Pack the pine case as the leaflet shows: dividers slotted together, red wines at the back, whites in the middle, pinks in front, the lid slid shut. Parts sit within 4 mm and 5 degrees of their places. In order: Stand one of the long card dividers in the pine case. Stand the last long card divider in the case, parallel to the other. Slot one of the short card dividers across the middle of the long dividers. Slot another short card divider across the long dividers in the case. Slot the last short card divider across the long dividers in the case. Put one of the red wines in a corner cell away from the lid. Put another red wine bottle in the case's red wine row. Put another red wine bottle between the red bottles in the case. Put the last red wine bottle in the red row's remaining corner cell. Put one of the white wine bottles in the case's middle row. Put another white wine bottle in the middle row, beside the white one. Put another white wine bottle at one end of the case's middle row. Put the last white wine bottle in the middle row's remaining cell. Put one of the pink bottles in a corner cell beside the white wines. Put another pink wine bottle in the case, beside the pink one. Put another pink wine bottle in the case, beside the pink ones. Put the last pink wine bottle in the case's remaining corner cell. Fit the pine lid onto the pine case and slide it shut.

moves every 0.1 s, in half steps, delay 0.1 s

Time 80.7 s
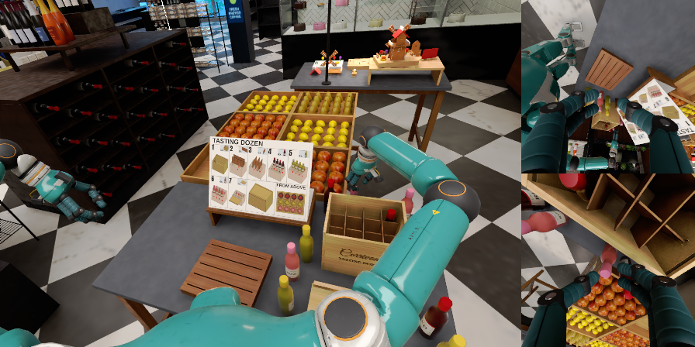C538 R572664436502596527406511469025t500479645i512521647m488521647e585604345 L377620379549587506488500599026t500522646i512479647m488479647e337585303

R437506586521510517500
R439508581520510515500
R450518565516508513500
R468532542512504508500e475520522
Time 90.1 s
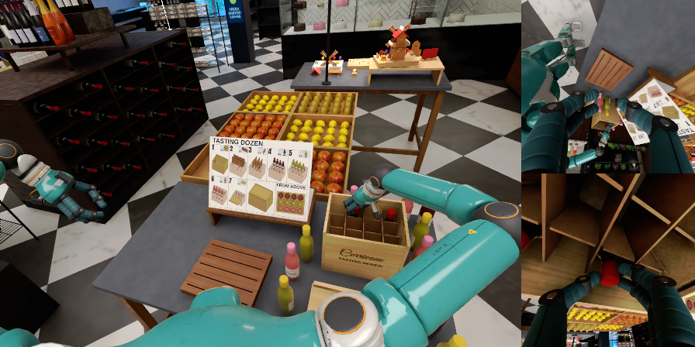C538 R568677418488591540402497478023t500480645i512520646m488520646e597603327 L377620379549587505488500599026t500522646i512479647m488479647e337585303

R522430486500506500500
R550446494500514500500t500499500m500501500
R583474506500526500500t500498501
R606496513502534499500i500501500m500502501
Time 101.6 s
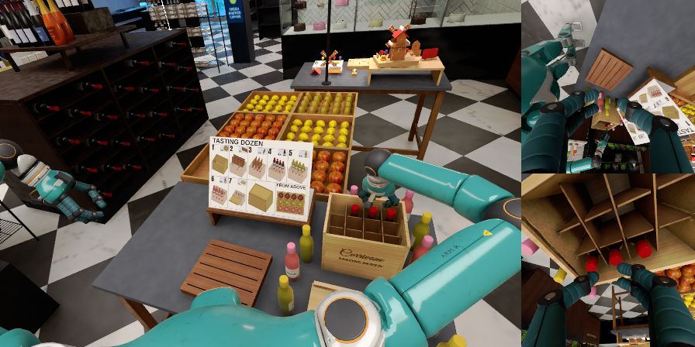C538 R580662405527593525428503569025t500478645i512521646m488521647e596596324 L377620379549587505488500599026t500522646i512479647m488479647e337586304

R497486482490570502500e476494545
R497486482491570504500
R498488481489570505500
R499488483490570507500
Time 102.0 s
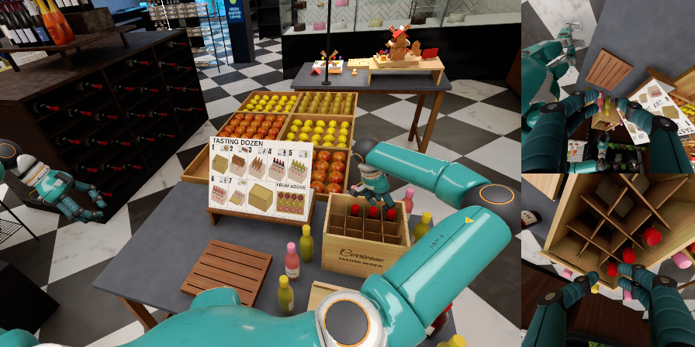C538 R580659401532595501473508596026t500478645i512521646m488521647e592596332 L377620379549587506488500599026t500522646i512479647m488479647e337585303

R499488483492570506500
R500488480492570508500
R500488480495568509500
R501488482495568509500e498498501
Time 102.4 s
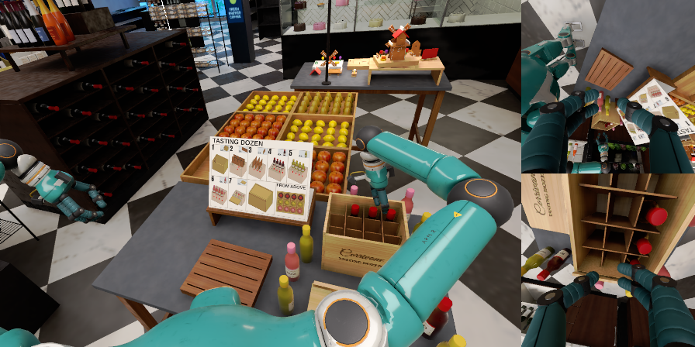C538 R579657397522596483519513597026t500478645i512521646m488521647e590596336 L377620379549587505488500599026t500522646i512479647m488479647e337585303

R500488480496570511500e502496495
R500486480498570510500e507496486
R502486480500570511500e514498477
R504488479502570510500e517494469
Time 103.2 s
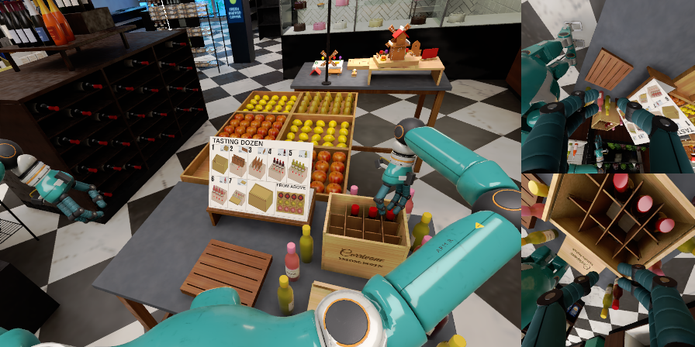C538 R579651387481596481593524527026t500478645i512521646m488521647e596595323 L377620379550587506488500599026t500522646i512479647m488479647e337585303

R500488476508570508500
R500488476509570507500
R499488477509570507500
R499488477511568504500
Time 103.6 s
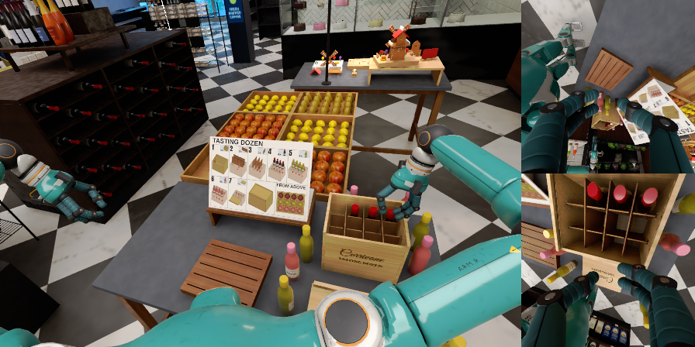C538 R579648382470595502593530478026t500478645i512521646m488521647e601593307 L377620379550587506488500599026t500522646i512479647m488479647e337585303

R499490477510568502500
R499504478508558503500
R500524485505538502500
R499528494503520501500
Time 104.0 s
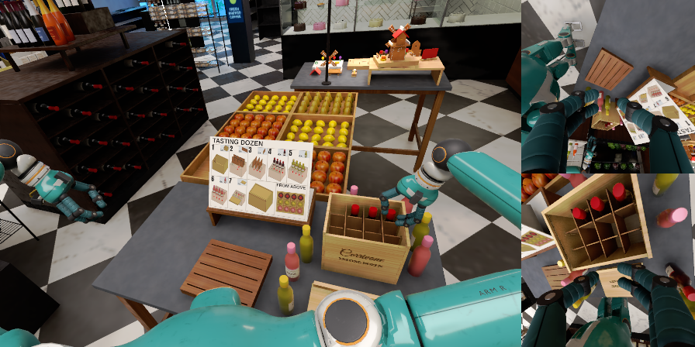C538 R578649378472594519576534444026t500478645i512521646m488521647e602592292 L377620379550587506488500599026t500522646i512479647m488479647e337585303

R499516498
hold
hold
hold
B501502492
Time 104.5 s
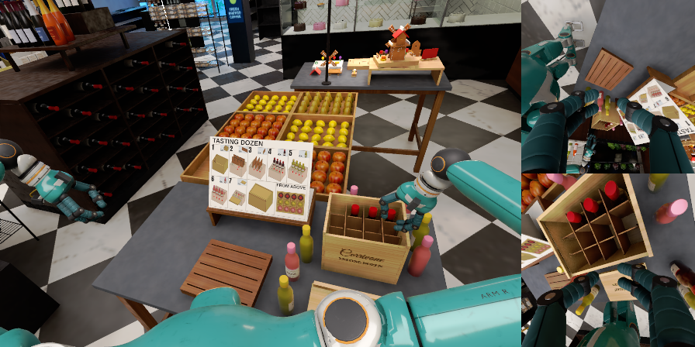C538 R578651378473594521574534442026t500478645i512521646m488521647e602592291 L377620379549587506488500599026t500522646i512479647m488479647e337585303

B503504477
B504505461
B505507449
B507509439
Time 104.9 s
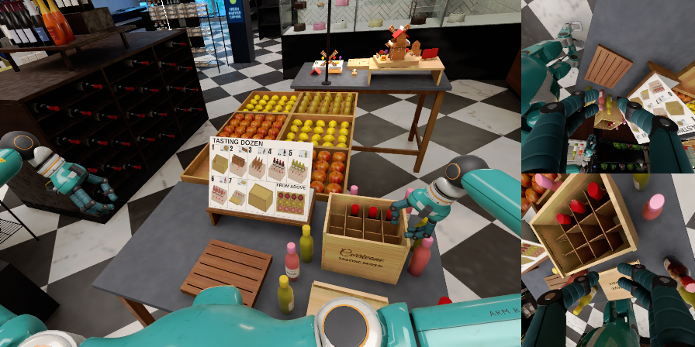C538 R586651367475594523568534435026t500478645i512521646m488521647e600592278 L386620390550587500499500600026t500522646i512479647m488479647e337585318

B508510432
B507509431
B507509433
B507508440
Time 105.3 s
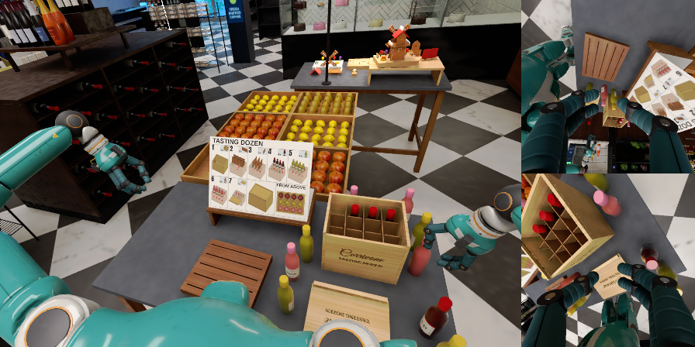C538 R597651343481594528553534422026t500478645i512521646m488521647e593592254 L406620407549587490520500598026t500522646i512479647m488479647e344585347

B506507450
B504505463
B502503478
hold
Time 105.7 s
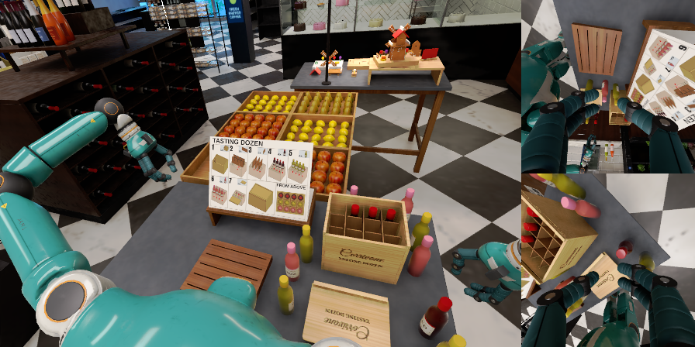C538 R601651330484594530543534417026t500478645i512521646m488521647e587592242 L418620415547587484531501595026t500522646i512479647m488479647e350585361

hold
hold
hold
hold
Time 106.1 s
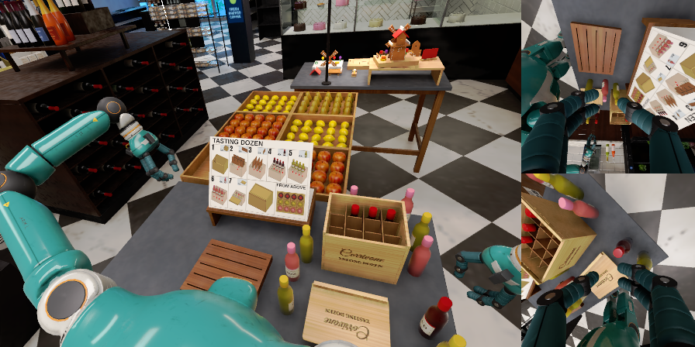C538 R601651329484594530543534416026t500478645i512521646m488521647e586592241 L419620415547587484531500595026t500522646i512479647m488479647e350585363

hold
R500522500
R501546502
R502566504
R503576503
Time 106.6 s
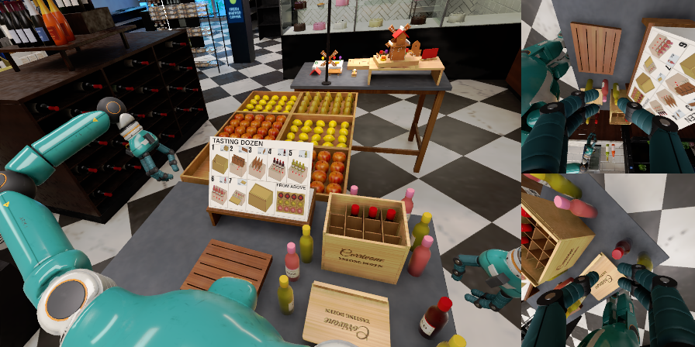C538 R601656329484594530543534416026t500478645i512521646m488521647e586592242 L419620415547587484531500595026t500522646i512479647m488479647e350585363

R502568504
R501550502
R501526502
hold
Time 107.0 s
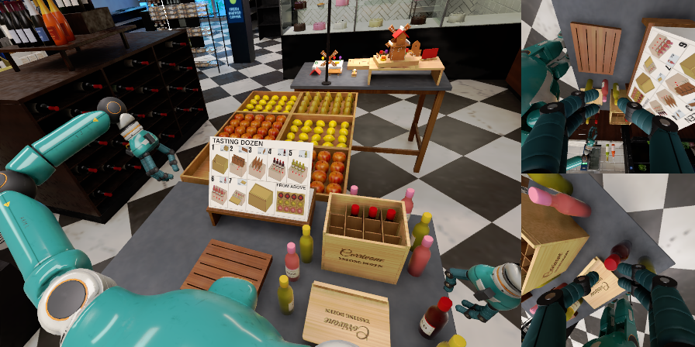C538 R601670330484594530543534416026t500478645i512521646m488521647e588593245 L419620415547587484531500595026t500522646i512479647m488479647e350585363

hold
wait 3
R502500499
hold
hold
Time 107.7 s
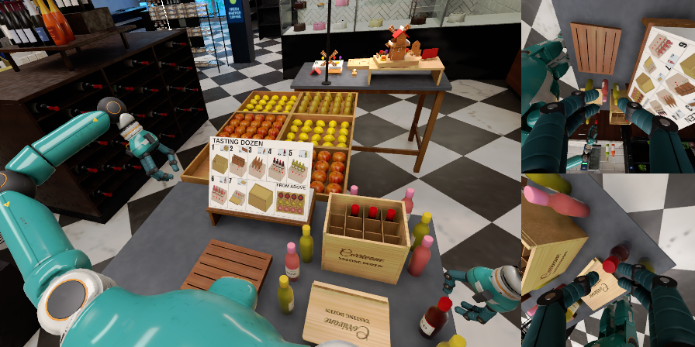C538 R601671330484594530543534416026t500478645i512521646m488521647e588593245 L419620415547587484531500595026t500522646i512479647m488479647e350585363

hold
R496518511t500495500i500504500m500504500
R493538520
R496548515i500504500
R498546505
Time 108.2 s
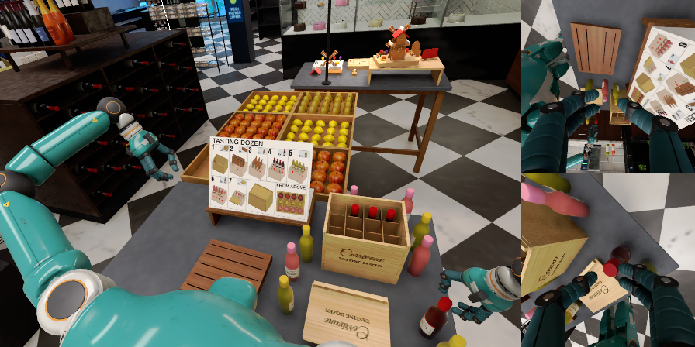C538 R601675332484594530543534416031t500475645i512523646m488524647e590594248 L419620415547587484531500595026t500522646i512479647m488479647e350585363

R500526500
R500508500
hold
hold
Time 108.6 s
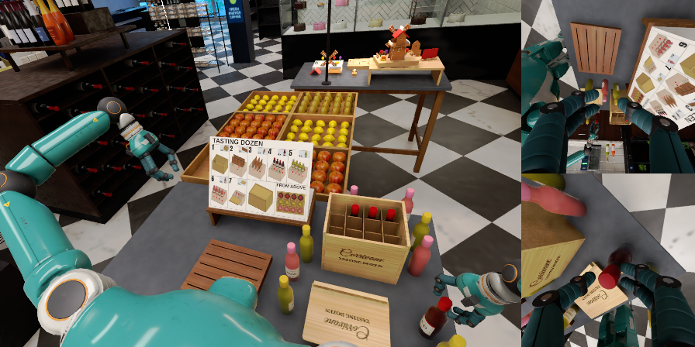C538 R601681333484594530543534416035t500474645i512525646m488525647e591595250 L419620415547587484531500595026t500522646i512479647m488479647e350585363

Rt500503500i500496500m500496500
Rt500504500i500495500m500495500
Rm500495500
Rt500504501i500495500m500495500
Rt500504501i500495500m500495500
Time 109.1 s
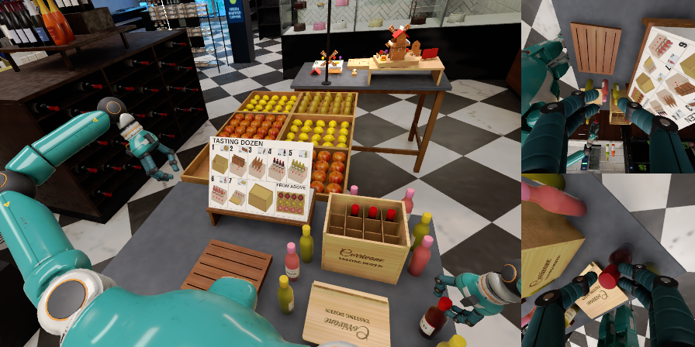C538 R600681333484594530543534416026t500478645i512521646m488521647e591595250 L419620415547587484531500595026t500522646i512479647m488479647e350585363

Rt500504500i500495500m500499500
Rt500500499i500495500
Rt500502499i500499500m500498499
Rt500512496i500493497m500489497
R500500500t500521492i500487494m500484494
R500498500t500521492i500486494m500483494
R500486500
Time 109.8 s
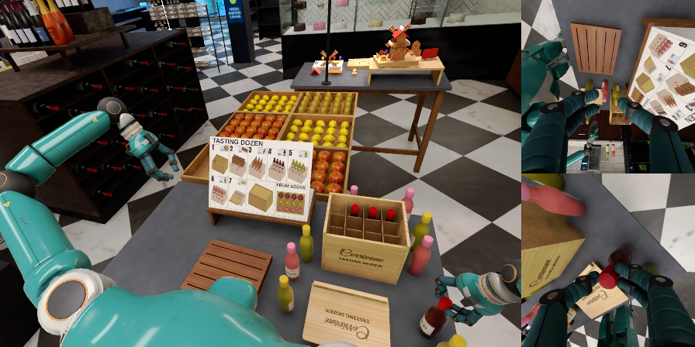C538 R601681333484594530543534416020t500481645i512517646m488519647e591595250 L419620415547587484531500595026t500522646i512479647m488479647e350585363

R501470502i500485494
R500454500t500520490i500483493m500480492
R499446498t500522489i500481492m500477490
R498462501t500524488i500479491m500476489
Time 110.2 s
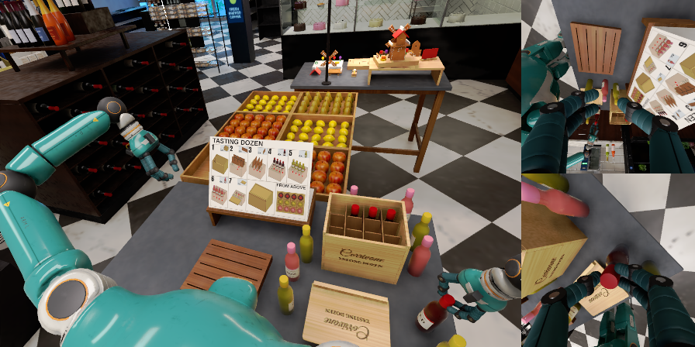C538 R601674333484594530543534416018t500483645i512517646m488520647e589593248 L419620415547587484531500595026t500522646i512479647m488479647e350585363

hold
Rt500523489
hold
R501492502
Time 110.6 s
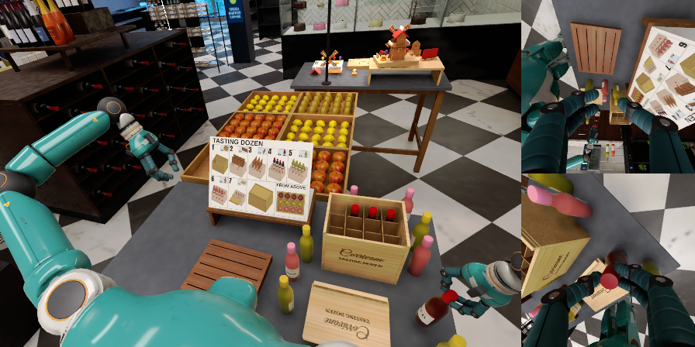C538 R600671333484594530543534416017t500484644i512517646m488520647e589593247 L419620415547587484531500595026t500522646i512479647m488479647e350585363

R494470511
R485444526
R479418542499500498500
R476400550497500499500
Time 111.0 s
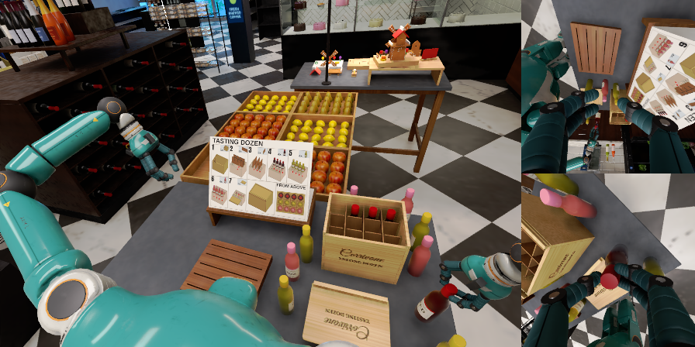C538 R599665336484594530543534416017t500483644i512517646m488520647e589593248 L419620415547587484531500595026t500522646i512479647m488479647e350585363

R473392553
R470394557498500501500
R467400564497500499500
R463408575e509488586
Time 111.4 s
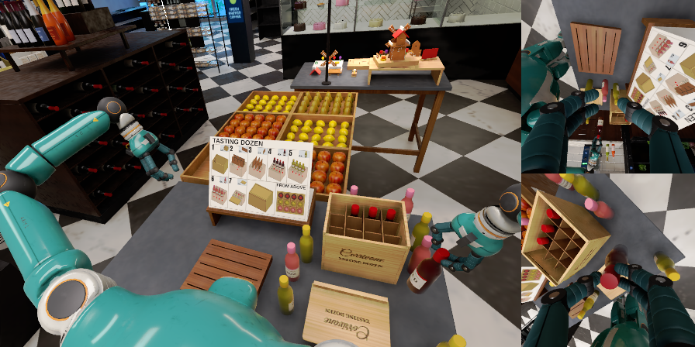C538 R593643347485595529543532416017t500484644i512516646m488520647e592593257 L419620415547587484531500595026t500522646i512479647m488479647e350585363

R457422586497500499500e506482600
R452436595497500497500e497482608
R448460601495500498500e488482618
R446468606497500499500
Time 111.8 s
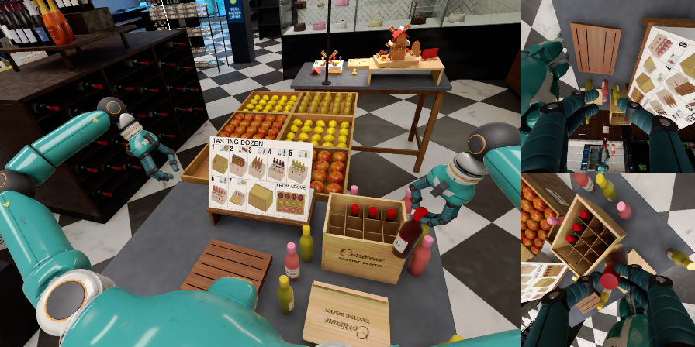C538 R582625368486596525544529415017t500484644i512516646m488520647e592588284 L419620415547587484531501595026t500522646i512479647m488479647e350585363

R443486610497500497500
R443494610
R445500609498500496500
R445500609497500497500
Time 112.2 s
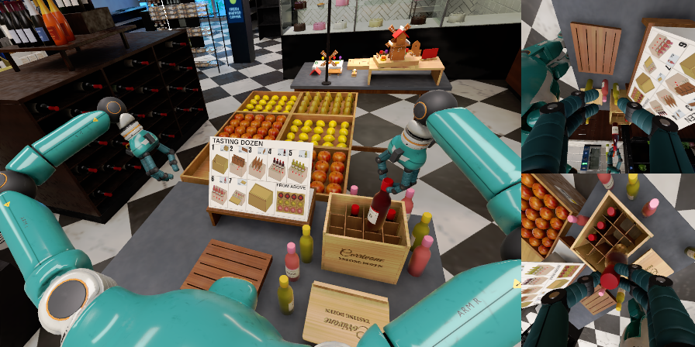C538 R570622392488597523544526414017t500484644i512516646m488520647e583587311 L419620415547587484531500595026t500522646i512479647m488479647e350585363

R445500604
R449500598497500499500
R461500580
R470498561499500498500
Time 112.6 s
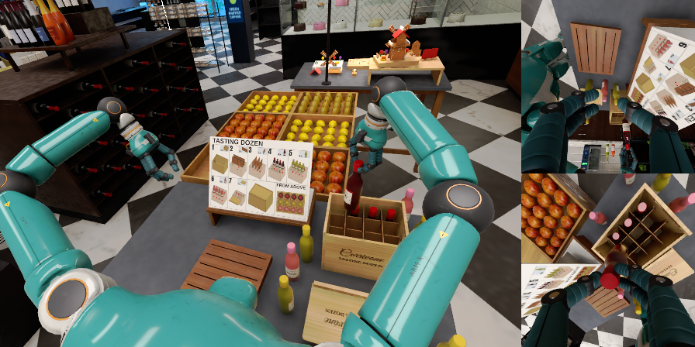C538 R558622414488597519544522413017t500484644i512516646m488519647e565588333 L419620415547587484531500595026t500522646i512479647m488479647e350585363

R482498538
R489500520
R496498511t500522490m500475489
R498498505
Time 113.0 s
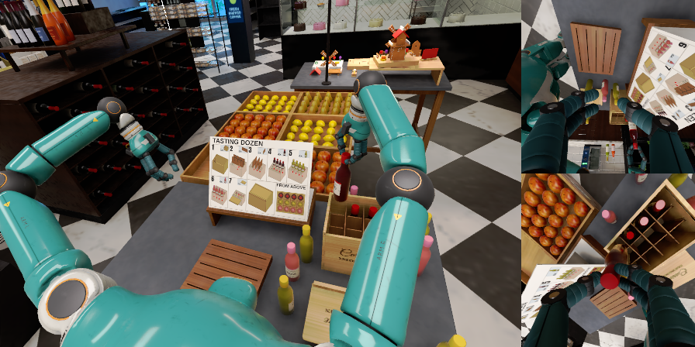C538 R555622421489598519545522413017t500484644i512516646m488519647e557588339 L419620415547587484531500595026t500522646i512479647m488479647e350585363

R499502503499500498500
R500504500
R500506500
R502506499
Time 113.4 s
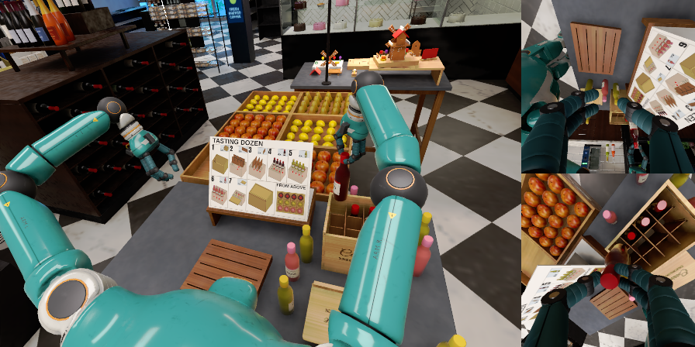C538 R554623422490598519545521413017t500483644i512516646m488519647e555589340 L419620415547587484531500595026t500522646i512479647m488479647e350585363

R501504497
R499502498
hold
hold
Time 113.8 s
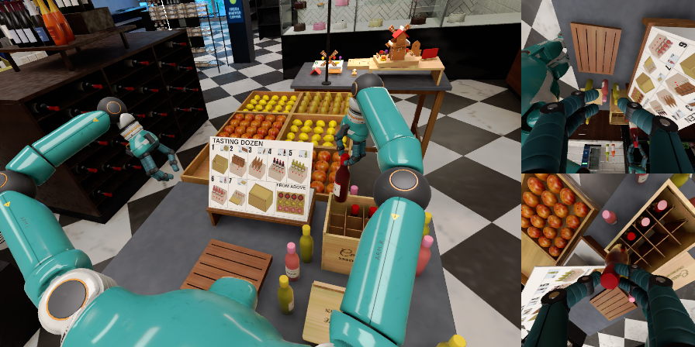C538 R554624422490598519545521413017t500483644i512516646m488519647e556589340 L419620415547587484531500595026t500522646i512479647m488479647e350585363

hold
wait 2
R499500498
hold
hold
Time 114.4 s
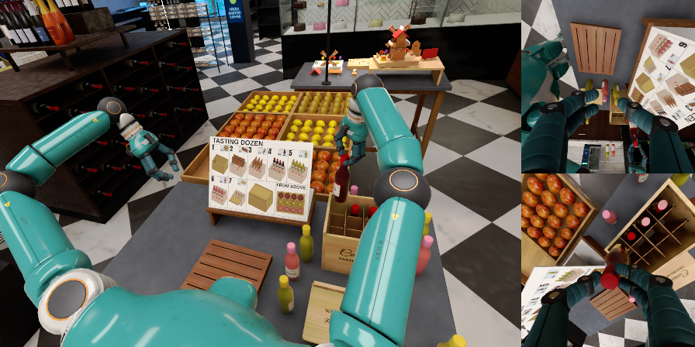C538 R554625422490598519545521413017t500483644i512516646m488519647e556589340 L419620415547587484531500595026t500522646i512479647m488479647e350585363

hold
R499524498504500500500e529504481
R498554496508500499500e552516469
R500584496e549534477
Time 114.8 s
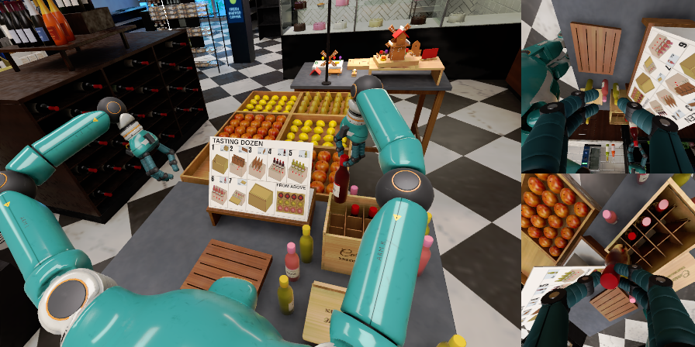C538 R554629422490597521545523414017t500483644i512516646m488519647e562591336 L419620415547587484531500595026t500522646i512479647m488479647e350585363

R501596497503500501500e536542487
R500608500e527548493
R500604500e522546495
R497606499e517548499
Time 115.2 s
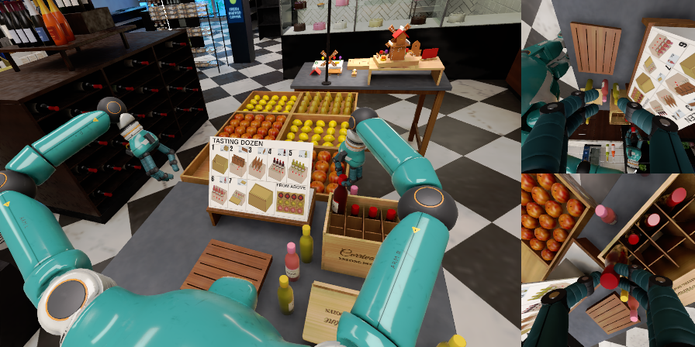C538 R554648422490597523545525414017t500483645i512516646m488519647e567598335 L419620415547587484531500595026t500522646i512479647m488479647e350585363

R499600498e511546500
R500584500e507540501
R499566498e503532501
R499552498e501526502
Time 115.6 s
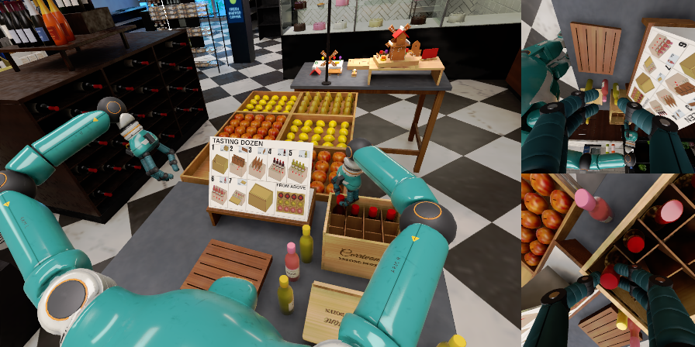C538 R554669422490597523545525414017t500483645i512516646m488519647e570608335 L419620415547587484531500595026t500522646i512479647m488479647e350585363

R500530500
R499518498
hold
hold
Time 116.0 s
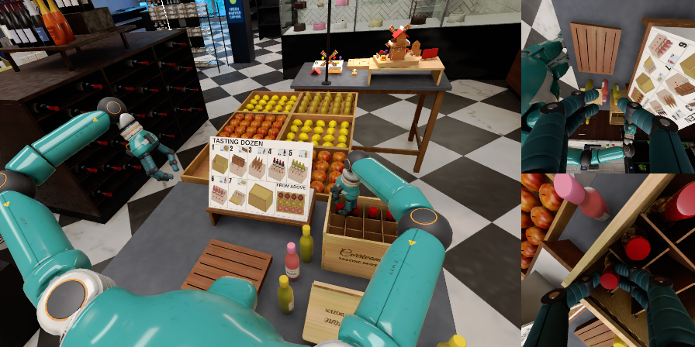C538 R554678422490597523545525414017t500483645i512516646m488519647e570613335 L419620415547587484531500595026t500522646i512479647m488479647e350585363

Rt500521490i500479490m500474488
hold
R500498500
R503502501
hold
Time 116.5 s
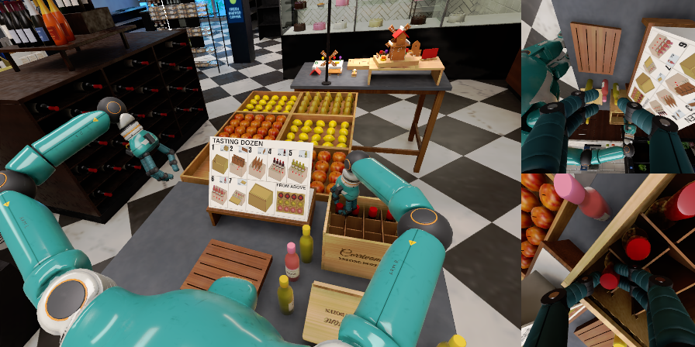C538 R554678422490597523545525414017t500483645i512516646m488519647e570613335 L419620415547587484531500595026t500522646i512479647m488479647e350585363

R500500500
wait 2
R500502500t500516494i500484494m500481492
Rt500506498i500494498m500493498
Rt500499500i500501500m500501500
Rt500498500i500503500m500502500
Rm500502500
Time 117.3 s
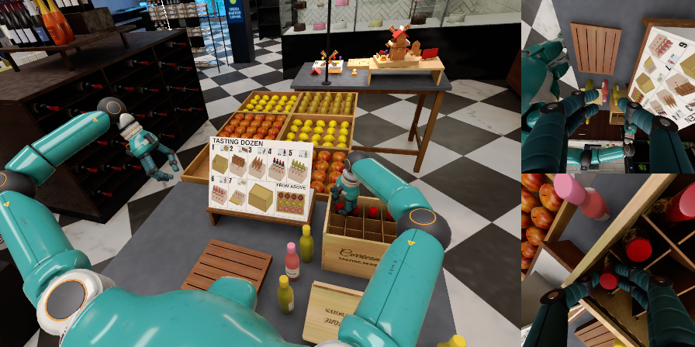C538 R554679422490597523545525414020t500481645i512517646m488520647e570613335 L419620415547587484531500595026t500522646i512479647m488479647e350585363

hold
R499496498
R501472497m500502500
R502446495
R507430486500498500500
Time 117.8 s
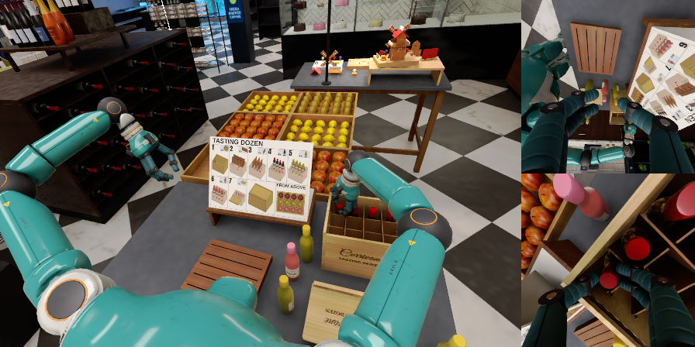C538 R554677422490597522545525414023t500480645i512519646m488521647e570612335 L419620415547587484531500595026t500522646i512479647m488479647e350585363

R513434468497492499500t500499500i500501500m500499500
R523456442497478499500i500502500m500499500
R530484419495466498500e553480436
R539498403495460498500t500499501e555484426
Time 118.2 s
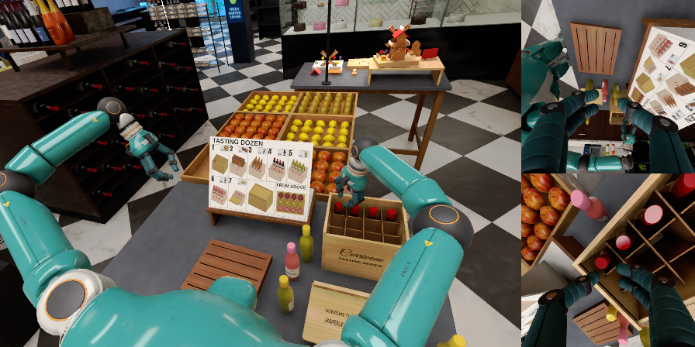C538 R557664414489597521552524418024t500479645i512519646m488522647e576605328 L419620415547587484531500595026t500522646i512479647m488479647e350585363

R539498394494456496500
R540498391494454496500
R538502392492454497500
R538502392494454496500
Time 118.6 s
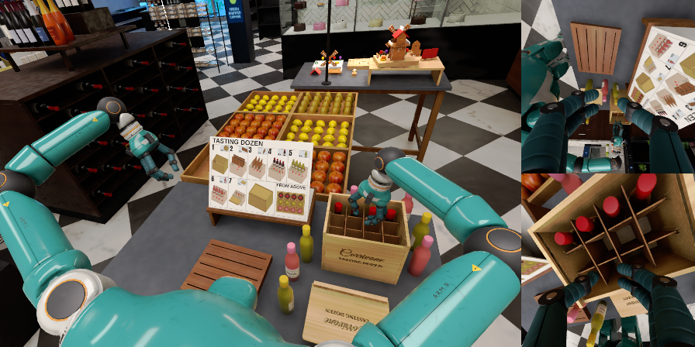C538 R566663392487598514576519438026t500478646i512520646m488521647e587602311 L419620415547587484531500595026t500522646i512479647m488479647e350585363

R538500392496456495500
R538500392495456493500
R538500392495456493500
R539500394496454495500
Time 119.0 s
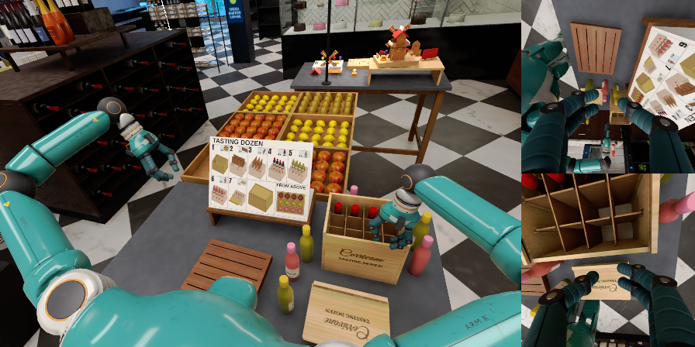C538 R575664365489599505595512470026t500478646i512521646m488521647e595600286 L419620415547587484531500595026t500522646i512479647m488479647e350585363

R541500393496454495500
R538500392498456494500
R538500392499456494500
R538500392499454494500
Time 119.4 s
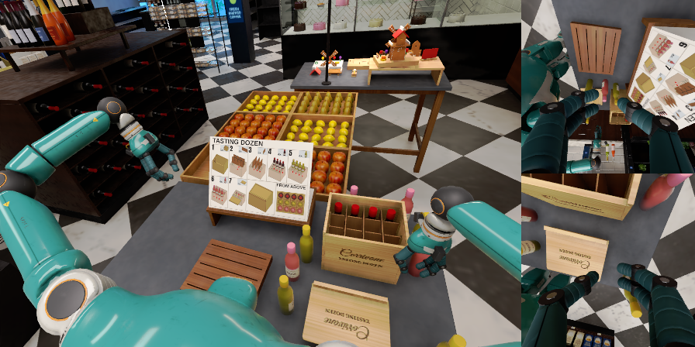C538 R584664341493600501600507504026t500478646i512521646m488521647e594596264 L419620415547587484531500595026t500522646i512479647m488479647e350585363

R538502392499456494500
R536504397499458494500
R533508405499460494500e462484418
R523522433500472496500e474496444
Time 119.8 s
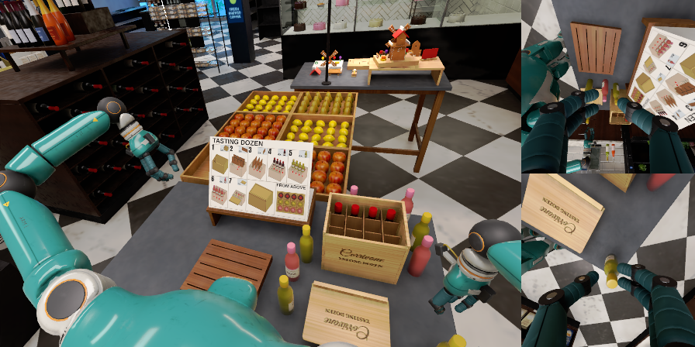C538 R592665320497600500595502532026t500478646i512521646m488521647e589591247 L419620415547587484531500595026t500522646i512479647m488479647e350585363

R512534462499484498500
R506524484
R503508497500498500500
hold
